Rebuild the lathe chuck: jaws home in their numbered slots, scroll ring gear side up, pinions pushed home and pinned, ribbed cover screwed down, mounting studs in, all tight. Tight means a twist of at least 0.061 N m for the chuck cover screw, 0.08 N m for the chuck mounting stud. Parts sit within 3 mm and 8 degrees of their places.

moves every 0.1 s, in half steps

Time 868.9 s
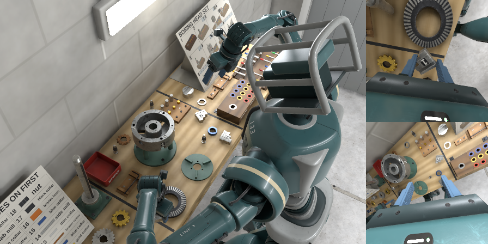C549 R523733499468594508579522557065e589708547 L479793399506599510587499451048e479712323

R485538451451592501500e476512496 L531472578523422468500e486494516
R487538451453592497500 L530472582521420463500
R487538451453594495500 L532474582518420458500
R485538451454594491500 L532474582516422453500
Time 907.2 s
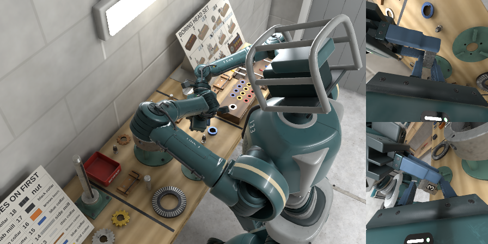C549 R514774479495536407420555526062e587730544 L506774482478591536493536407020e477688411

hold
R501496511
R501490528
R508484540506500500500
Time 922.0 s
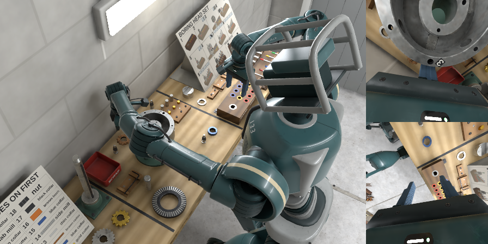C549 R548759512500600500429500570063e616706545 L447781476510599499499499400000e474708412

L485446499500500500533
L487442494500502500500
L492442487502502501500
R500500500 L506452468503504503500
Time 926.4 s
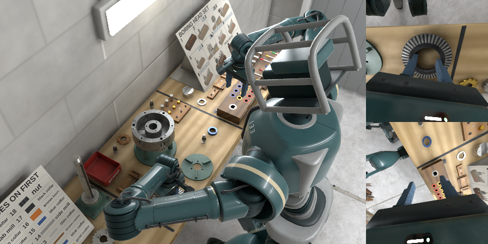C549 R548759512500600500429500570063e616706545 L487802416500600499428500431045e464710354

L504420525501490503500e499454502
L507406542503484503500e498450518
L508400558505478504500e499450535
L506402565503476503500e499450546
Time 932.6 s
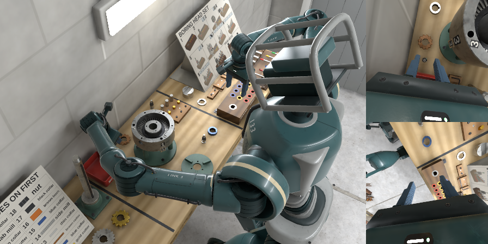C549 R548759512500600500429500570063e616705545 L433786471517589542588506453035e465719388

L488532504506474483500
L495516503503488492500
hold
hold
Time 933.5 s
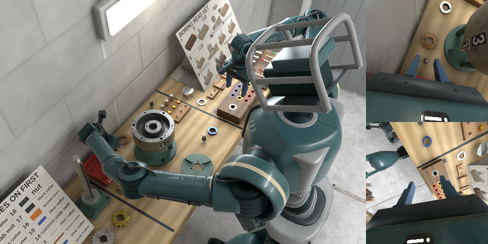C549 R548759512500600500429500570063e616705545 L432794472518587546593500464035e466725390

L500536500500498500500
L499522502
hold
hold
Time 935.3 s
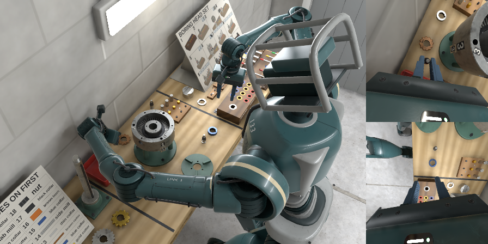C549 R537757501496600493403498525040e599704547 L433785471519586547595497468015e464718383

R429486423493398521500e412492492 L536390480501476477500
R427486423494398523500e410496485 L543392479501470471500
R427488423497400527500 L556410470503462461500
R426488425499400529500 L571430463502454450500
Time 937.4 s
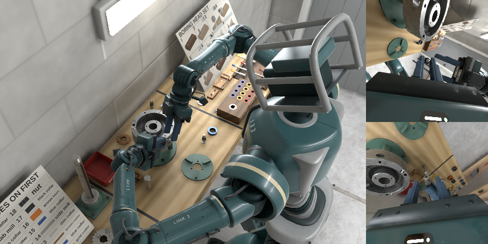C549 R487753450477590464549479416040e547710528 L482755446545550574513415550015e472710334

R493530489
R494522492
R497512495
hold
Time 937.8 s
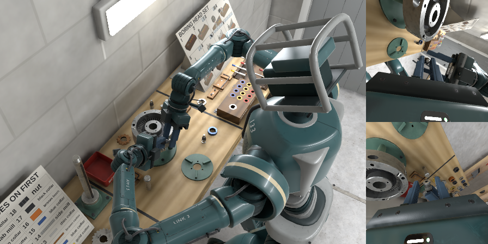C549 R486758448477590464549479415040e546712526 L482755446545550574513415550015e472710334

hold
R500500500500500500460
hold
hold
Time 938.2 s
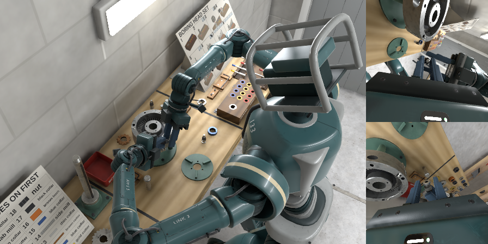C549 R486758448477590464549479415032e546712526 L482755446545550574513415550015e472710334

hold
hold
hold
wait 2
L500500500500500500519
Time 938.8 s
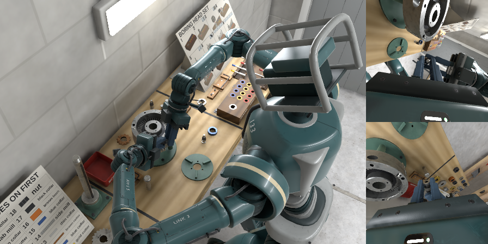C549 R486758448477590464549479415017e546712526 L482755446545550574513415550015e472710334

hold
hold
hold
hold
hold
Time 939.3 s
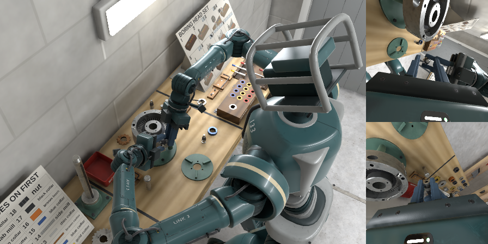C549 R486758448477590464549479415017e546712526 L482755446545550574513415550034e472710334

L496496492
L488486479
L480478464497500501500
L479478451494500504500
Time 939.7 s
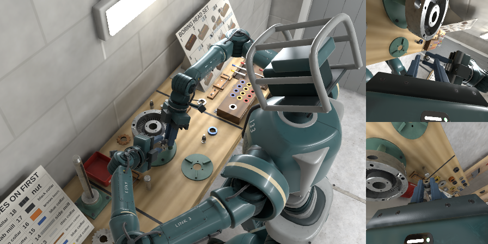C549 R486758448477590464549479415017e546712526 L480753443545551574513415551034e474709331

L485486438484502511500
L494498430470504522500
R495500509503494503500 L501510420456504532500
R485502527509482505500 L504520411448506537500
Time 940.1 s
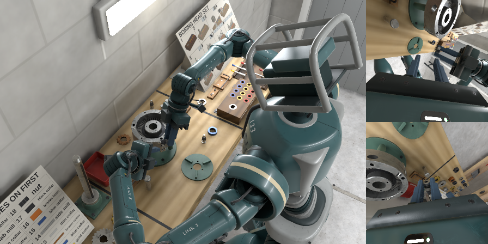C549 R485759448477591464551480416017e546712526 L477752427537571560527430567034e480705323

R471506549518466508500 L506524405442506540500e518472483
R459508573526448511500 L507524403438508540500e509474492
R451510591530434510500 L505520409441508537500
R442510603533424509500 L503518421449506532500
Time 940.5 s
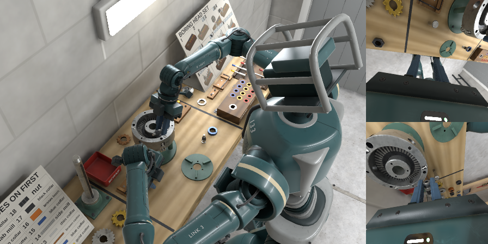C549 R477760463483595473579497438017e545711526 L478756406514597522545474585034e483701320

R440512604534420507500 L503516440461504523500
R440510604532420506500 L503510459472504516500
R441510607528418503500 L503506473482504511500
R441512607528418499500
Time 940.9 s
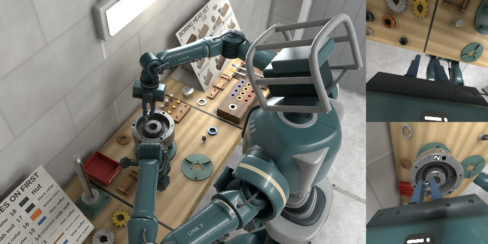C549 R465762487492599487600507495017e540709520 L479758396500600501549500587034e482700321

R444514597524424497500
R452516581520436496500
R467518561516452497500
R482524536509472497500
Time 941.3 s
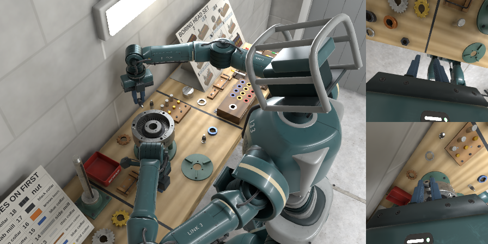C549 R455766505499600499591501542017e531710507 L479759396500600500550500587034e482700321

R490520518504486499500
R494510504
hold
hold
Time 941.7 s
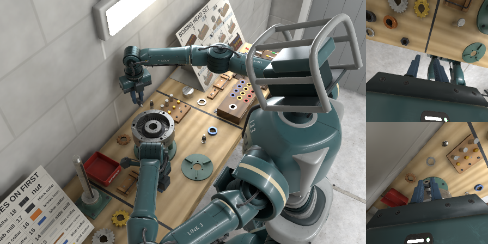C549 R454768507500600501588500548017e529711503 L479759396500600500550500587034e482700322

hold
R501516496
R502530494501500498500
R506530489
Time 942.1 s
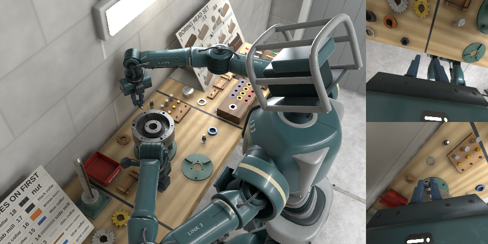C549 R454772507500600501588499548017e529713503 L479759396500600500550500587034e482700321

R508520484
R509510484
R511502485
R509500484
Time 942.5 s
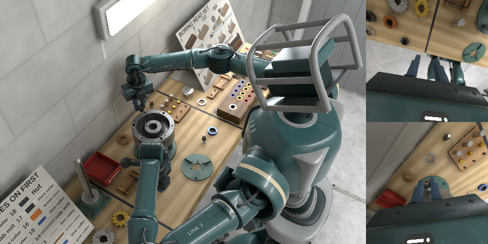C549 R456775503500600501588499548017e530714506 L479759396500600500550500587034e482700321

R507498485
R506498487
R506500489
R504500493
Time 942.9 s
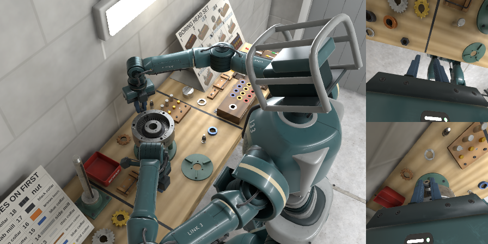C549 R457775500500600501588499548017e531714508 L479759396500600500550500587034e482700321

hold
hold
hold
R504500495
R508500488
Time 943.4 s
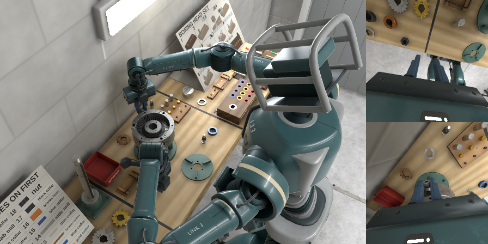C549 R458775499501600501588499548017e532714509 L479759396500600500550500587034e482700321

R509500484
R507500485
R505500491
R501500496500500500511
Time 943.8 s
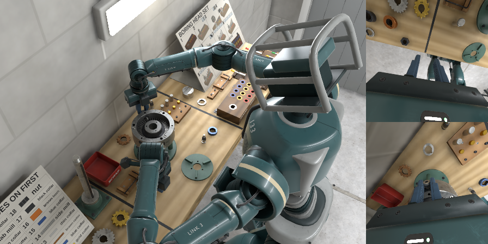C549 R459775497500600501588499548017e533714510 L479759396500600500550500587034e482700321

hold
hold
hold
R499500502
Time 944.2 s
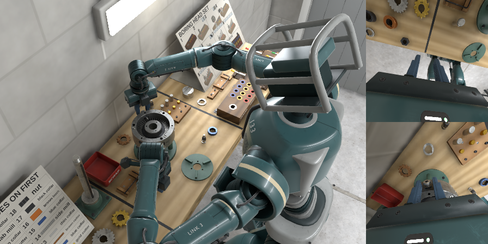C549 R459775496500600502588499548028e533714510 L479759396500600500550500587034e482700321

R494498511495498496500
R490498518489498494500
R487500519487500494500
R490500518487500494500
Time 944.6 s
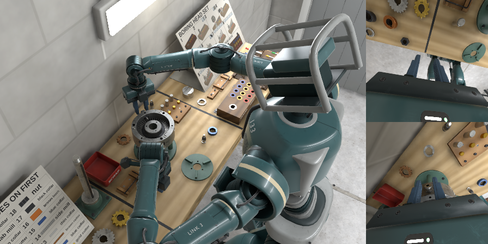C549 R457774500504600495587499548028e530714506 L479759396500600500550500587034e482700321

hold
R499500504
hold
R500500500
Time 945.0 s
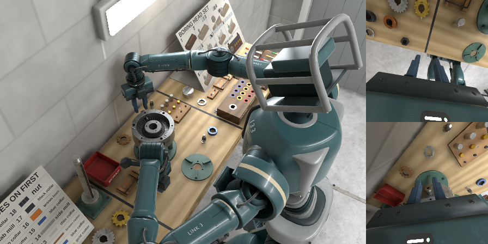C549 R457774501505600492587499549028e529715503 L479759396500600500550500587034e482700321

R501500498500500500472
R500500500
hold
hold
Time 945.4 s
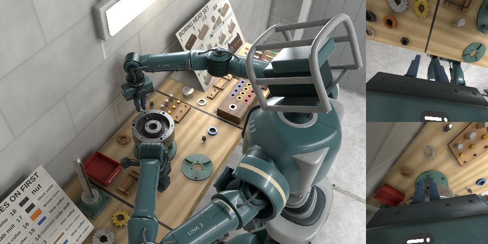C549 R457774501505600492587499549012e529715503 L479759396500600500550500587034e482700321

hold
hold
hold
R503500492
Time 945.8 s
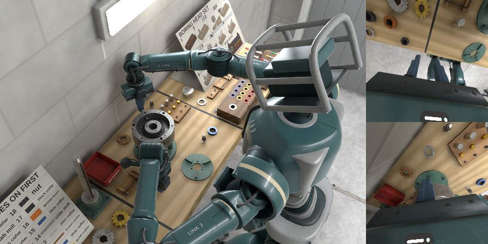C549 R457774501505600492587499549000e529715503 L479759396500600500550500587034e482700321

R507500485
R509500484
R511500485
R509500484
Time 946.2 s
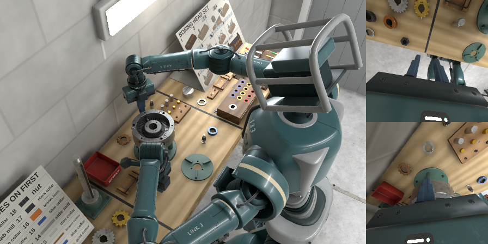C549 R459774498505600492587499549000e531715506 L479759396500600500550500587034e482700321

R509500486
hold
hold
hold
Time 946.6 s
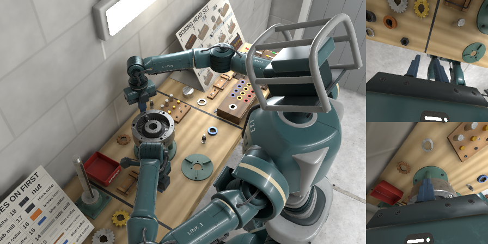C549 R460774496505600492587499548000e532715508 L479759396500600500550500587034e482700322

R497482501
R494466511498500499536
R491464527502498501500
R492476542505492504500
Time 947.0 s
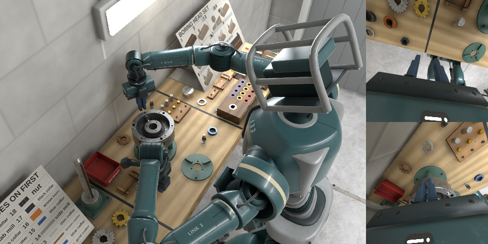C549 R458769499505600492587499549009e531712507 L479759396500600500550500587034e482700321

R500508557511486512500
R508540570516480516500
R514562585519476519500
R516572592521472520500
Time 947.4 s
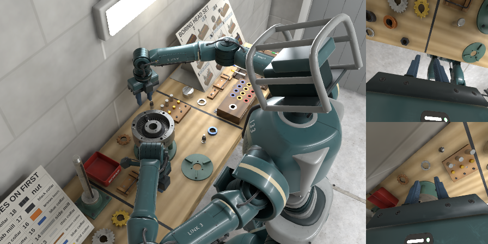C549 R460776514495600504579502561036e538714517 L479759396500600500550500587034e482700321

R515566583522474518500
R513556570518478515500
R508540551513484511500
R506526534510490508500
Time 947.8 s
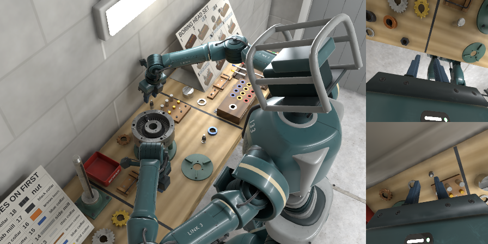C549 R463788530482597515567501574036e546719526 L479759396500600500550500587034e482700321

R503512516
R503504505
hold
R500500500
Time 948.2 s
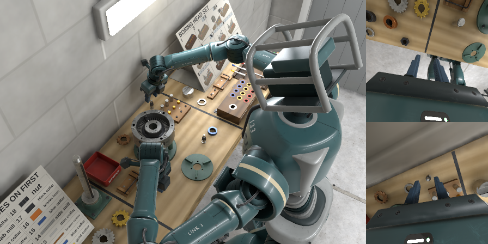C549 R463790532480597517566500575036e547720527 L479759396500600500550500587034e482700321

R500502500
R499512502
R499524504
R499532504
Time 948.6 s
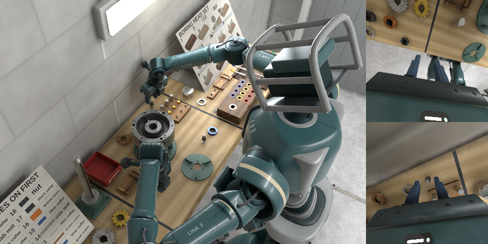C549 R463793532481597517566500575036e547721526 L479759396500600500550500587034e482700321

R499532504
R500530500
R500522500
R500512500
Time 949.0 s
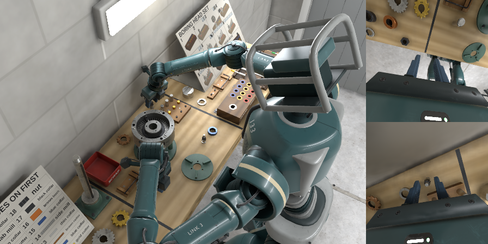C549 R463799533481597517566500575036e546725525 L479759396500600500550500587034e482700321

hold
hold
R500500500500500500464
hold
hold
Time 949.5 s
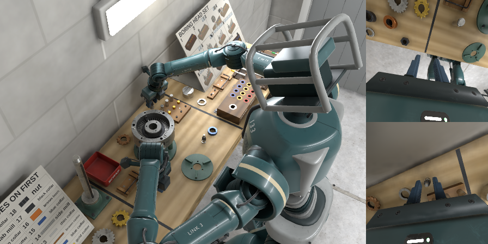C549 R463799533481597517566500575025e546725525 L479759396500600500550500587034e482700321

hold
hold
hold
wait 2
R500480500 L503498511503506499506
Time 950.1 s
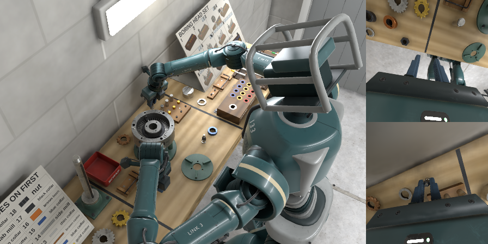C549 R463799533481597517566500575016e546725525 L479759396500600500550500587034e482700321

R501458498 L506496525505514497500
R508436490493502502500 L509492543508526496500
R515424475486504504500 L513490557510534495500
R525412456477506505500 L518488571514542496500
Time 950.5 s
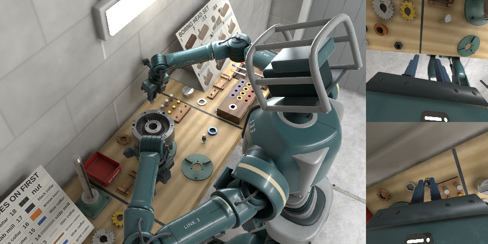C549 R464789531480597514567503575016e550719529 L480757403503600504562495579040e477697327

R534410437468508506500 L519486582516548497500e468474559
R539406429464510507500 L520484587518552497500
R540408425460510506500 L520484587520552498500
R544416418456512504500e549482529 L521486589522552499500
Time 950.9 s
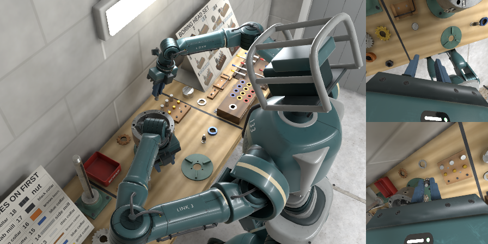C549 R471769517474596493570524567016e561712537 L485754421508599514586486550040e471693341

R548426413454512504500 L520484587523550501500
R551440403448512504500 L521484589522550503500
R556460396444512503500 L520486587522550503500
R556478394442512502500 L519486582523546506500e487502557
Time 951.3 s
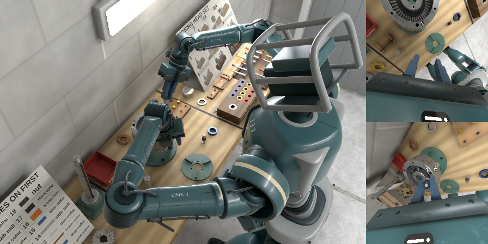C549 R483754494468585458575550544016e572714542 L490751443516595526598482505040e466693355

R556490394443512500500 L518486573522540505500e491502552
R553500404448510499500 L513488561519534506500e494504544
R544508418454508497500 L511492550515528505500
R533510439465504499500 L509494537511520504500
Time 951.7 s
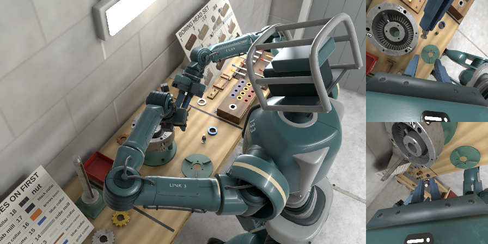C549 R493753476464567435577561519016e582723544 L493749455520592533597486479040e464693365

R522508461477502499500 L504496525508512503500
R510504482490502499500e508506501 L503498511504506501500
R502502494496500499500e500498500
L500500500
